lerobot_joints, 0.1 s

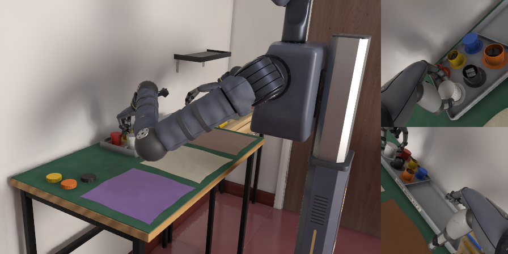R joints 70 84 -88 124 -133 28 -142, 496 -283 122, 27 12 -96, 87 41 29, 96, tips 15 -12 123, 21 106 124, 4 106 125, -13 107 122, -28 104 102. L joints 50 26 -54 98 32 -78 43, 593 75 70, 0 -4 -100, -98 21 -1, 38, tips 15 -20 124, 25 -72 125, 7 -72 125, -10 -43 56, -22 -42 51. Torso joints 650. Base. Camera -226 1129 541, 45 -84 -31, -87 -49 5
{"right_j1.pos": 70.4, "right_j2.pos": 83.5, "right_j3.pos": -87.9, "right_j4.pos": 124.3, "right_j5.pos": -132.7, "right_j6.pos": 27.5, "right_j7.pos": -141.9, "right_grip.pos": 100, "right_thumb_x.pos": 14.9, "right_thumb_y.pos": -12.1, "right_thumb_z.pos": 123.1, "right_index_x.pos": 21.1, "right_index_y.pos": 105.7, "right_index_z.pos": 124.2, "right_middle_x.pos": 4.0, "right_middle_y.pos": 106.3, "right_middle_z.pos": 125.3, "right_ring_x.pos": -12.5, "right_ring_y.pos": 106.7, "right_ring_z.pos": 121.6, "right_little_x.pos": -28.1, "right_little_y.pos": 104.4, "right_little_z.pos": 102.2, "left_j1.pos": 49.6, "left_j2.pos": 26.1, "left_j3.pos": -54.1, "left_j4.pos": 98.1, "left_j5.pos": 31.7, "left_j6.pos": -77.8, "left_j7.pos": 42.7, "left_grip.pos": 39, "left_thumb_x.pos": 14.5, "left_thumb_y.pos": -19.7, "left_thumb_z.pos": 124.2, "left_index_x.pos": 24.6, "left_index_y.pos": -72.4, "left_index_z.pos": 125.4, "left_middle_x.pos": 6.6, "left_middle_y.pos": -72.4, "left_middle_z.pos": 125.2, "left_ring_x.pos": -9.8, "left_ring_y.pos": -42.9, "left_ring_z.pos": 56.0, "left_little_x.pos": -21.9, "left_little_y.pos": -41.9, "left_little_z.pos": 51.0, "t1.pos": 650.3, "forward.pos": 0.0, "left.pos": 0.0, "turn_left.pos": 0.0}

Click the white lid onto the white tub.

{"right_j1.pos": 70.3, "right_j2.pos": 83.5, "right_j3.pos": -87.9, "right_j4.pos": 124.3, "right_j5.pos": -132.7, "right_j6.pos": 27.5, "right_j7.pos": -141.9, "right_grip.pos": 100, "right_thumb_x.pos": 14.9, "right_thumb_y.pos": -12.0, "right_thumb_z.pos": 123.1, "right_index_x.pos": 21.1, "right_index_y.pos": 105.6, "right_index_z.pos": 124.3, "right_middle_x.pos": 3.9, "right_middle_y.pos": 106.3, "right_middle_z.pos": 125.3, "right_ring_x.pos": -12.6, "right_ring_y.pos": 106.7, "right_ring_z.pos": 121.6, "right_little_x.pos": -28.2, "right_little_y.pos": 104.3, "right_little_z.pos": 102.2, "left_j1.pos": 49.2, "left_j2.pos": 26.1, "left_j3.pos": -54.4, "left_j4.pos": 98.0, "left_j5.pos": 30.9, "left_j6.pos": -77.3, "left_j7.pos": 42.9, "left_grip.pos": 24, "left_thumb_x.pos": 18.5, "left_thumb_y.pos": -52.7, "left_thumb_z.pos": 113.2, "left_index_x.pos": 21.6, "left_index_y.pos": -54.4, "left_index_z.pos": 120.4, "left_middle_x.pos": 5.4, "left_middle_y.pos": -55.4, "left_middle_z.pos": 119.2, "left_ring_x.pos": -9.9, "left_ring_y.pos": -43.1, "left_ring_z.pos": 56.0, "left_little_x.pos": -21.6, "left_little_y.pos": -41.9, "left_little_z.pos": 50.9, "t1.pos": 650.3, "forward.pos": 0.0, "left.pos": 0.0, "turn_left.pos": 0.0}
